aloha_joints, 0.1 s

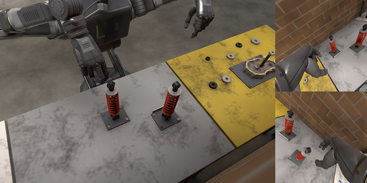R joints 153 43 -103 88 -79 84 -140, 550 -215 334, 0 0 -100, 100 8 0, 46, tips 15 17 124, 24 77 126, 6 77 125, -10 40 65, -22 40 59. L joints 145 50 -89 87 110 -83 35, 523 200 349, -7 -25 -97, -97 26 0, 33, tips 15 -14 125, 15 -79 125, 6 -44 74, -10 -40 66, -22 -39 59. Torso joints 132. Base. Camera 984 -326 831, -49 31 -81, 49 87 3
[2.534, 0.864, -1.548, 1.525, 1.927, -1.457, 0.605, 0.34, 0.015, -0.014, 0.125, 0.015, -0.079, 0.125, 0.006, -0.044, 0.074, -0.010, -0.040, 0.066, -0.022, -0.039, 0.059, 2.676, 0.751, -1.793, 1.531, -1.373, 1.468, -2.452, 0.48, 0.015, 0.017, 0.124, 0.024, 0.077, 0.126, 0.006, 0.077, 0.125, -0.010, 0.040, 0.065, -0.022, 0.040, 0.059, 0.132, 0.000, 0.000, 0.000]

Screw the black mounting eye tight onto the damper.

[2.533, 0.865, -1.548, 1.525, 1.927, -1.457, 0.605, 0.34, 0.015, -0.014, 0.124, 0.015, -0.079, 0.125, 0.006, -0.044, 0.074, -0.010, -0.040, 0.065, -0.021, -0.039, 0.059, 2.690, 0.692, -1.828, 1.540, -1.424, 1.503, -2.255, 0.48, 0.015, 0.016, 0.124, 0.024, 0.077, 0.126, 0.006, 0.077, 0.126, -0.010, 0.040, 0.065, -0.021, 0.040, 0.058, 0.132, 0.000, 0.000, 0.000]
